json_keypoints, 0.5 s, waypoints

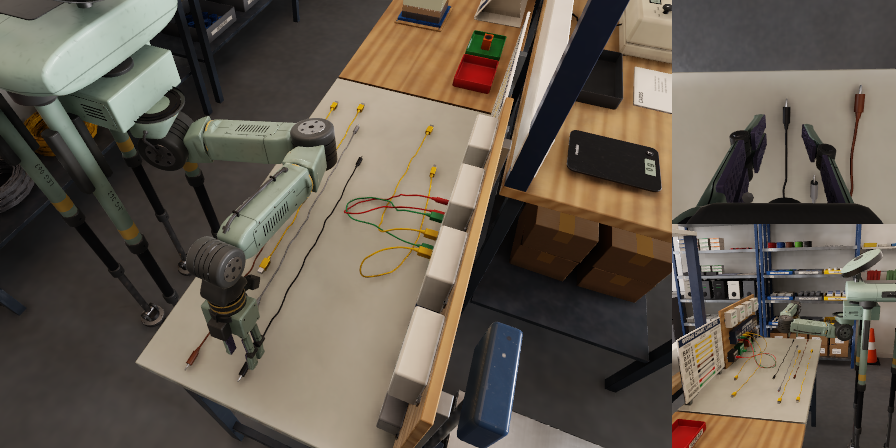R 598 -342 867, 11 -19 -98, -99 -1 -11, 46. Base. Camera 882 -548 1664, -23 56 -79, 92 38 0
{"arm": {"points": [585.2, -318.8, 984.6, 630.7, -341.6, 871.0, 565.2, -341.9, 864.0]}, "base": [0.0, 0.0, 0.000]}

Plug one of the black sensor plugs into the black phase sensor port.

{"arm": {"points": [585.4, -318.8, 974.7, 630.4, -342.1, 861.0, 564.9, -341.5, 854.0]}}
